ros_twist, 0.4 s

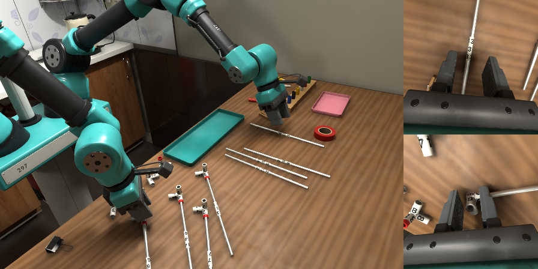R 648 -158 30, 19 17 -97, 68 -73 0, 27. L 832 305 61, 42 -6 -91, -15 -99 0, 40. Camera 1027 -472 533, -44 70 -55, 87 49 -8

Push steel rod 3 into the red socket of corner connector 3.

right_twist: {linear: {x: -0.001, y: 0.000, z: -0.002}, angular: {x: 0.00, y: 0.00, z: 0.00}}
right_gripper: {position: 0.027}
left_twist: {linear: {x: 0.055, y: -0.009, z: -0.072}, angular: {x: 0.02, y: -0.02, z: -0.01}}
left_gripper: {position: 0.021}
